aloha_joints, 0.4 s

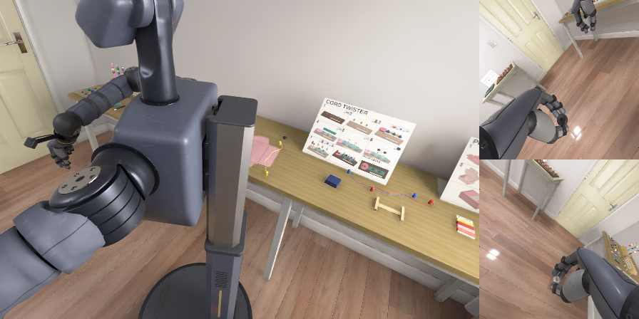R joints 82 42 -99 116 42 -89 105, 518 -171 134, 0 0 -100, 90 -43 0, 10, tips 15 33 124, 24 57 125, 7 58 125, -10 41 63, -22 40 57. L joints 69 57 -82 110 70 -48 10, 519 169 133, 1 0 -100, -70 71 -1, 19, tips 15 -30 125, 24 -63 125, 6 -64 126, -9 -41 62, -21 -39 57. Torso joints 725. Base. Camera -154 470 723, 4 -81 -59, -99 -11 8
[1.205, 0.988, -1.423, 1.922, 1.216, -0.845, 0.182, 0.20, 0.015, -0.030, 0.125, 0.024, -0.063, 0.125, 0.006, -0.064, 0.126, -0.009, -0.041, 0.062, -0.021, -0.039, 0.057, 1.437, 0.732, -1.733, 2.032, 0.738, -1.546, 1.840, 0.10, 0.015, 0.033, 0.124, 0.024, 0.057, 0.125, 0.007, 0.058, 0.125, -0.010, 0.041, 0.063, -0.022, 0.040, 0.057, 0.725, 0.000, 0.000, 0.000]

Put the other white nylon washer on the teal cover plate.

[1.206, 0.984, -1.424, 1.917, 1.219, -0.846, 0.178, 0.04, 0.015, -0.033, 0.124, 0.023, -0.062, 0.124, 0.006, -0.062, 0.125, -0.010, -0.041, 0.062, -0.021, -0.039, 0.056, 1.436, 0.735, -1.734, 2.029, 0.736, -1.540, 1.837, 0.07, 0.015, 0.035, 0.124, 0.023, 0.056, 0.125, 0.007, 0.057, 0.125, -0.010, 0.041, 0.063, -0.021, 0.040, 0.057, 0.725, 0.098, -0.008, -0.170]
